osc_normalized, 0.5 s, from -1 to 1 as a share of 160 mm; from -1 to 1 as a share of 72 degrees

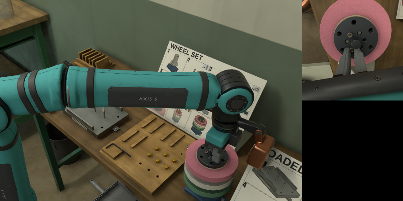R 362 -535 1008, 0 0 -100, 98 -17 0, 9. Base. Camera -211 -608 1644, 70 34 -62, 44 -90 0

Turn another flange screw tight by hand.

[-0.033, 0.023, -0.004, -0.003, 0.001, -0.772, 0.86, 0.000, 0.000, 0.000]
